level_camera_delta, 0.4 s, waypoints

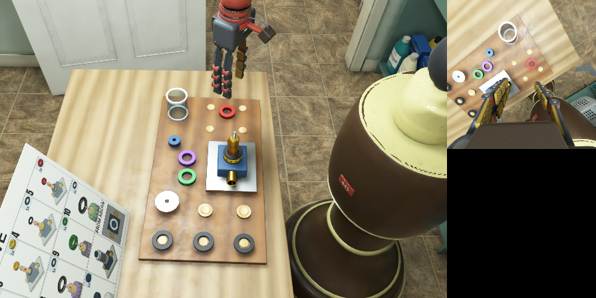R 42 671 709, 1 100 -1, 55 0 84, 62. Camera 864, 3 80 60, 100 -4 0

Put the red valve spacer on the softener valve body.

R496562553501494500500
